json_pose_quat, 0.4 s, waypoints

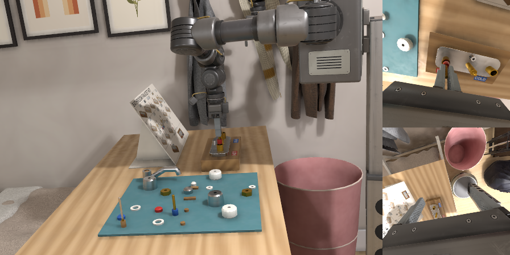R 380 -400 410, 0 0 -100, -97 -23 0, 110. L 452 53 128, 0 0 -100, 23 -97 0, 7. Base. Camera -57 1492 575, 38 -89 -26, -92 -37 -10
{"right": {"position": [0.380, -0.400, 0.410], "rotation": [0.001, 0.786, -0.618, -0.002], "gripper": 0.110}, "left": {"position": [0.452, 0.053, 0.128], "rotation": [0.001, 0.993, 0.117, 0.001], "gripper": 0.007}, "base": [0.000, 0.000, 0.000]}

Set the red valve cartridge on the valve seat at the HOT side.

{"left": {"position": [0.452, 0.053, 0.116], "rotation": [0.001, 0.993, 0.117, 0.000], "gripper": 0.006}}
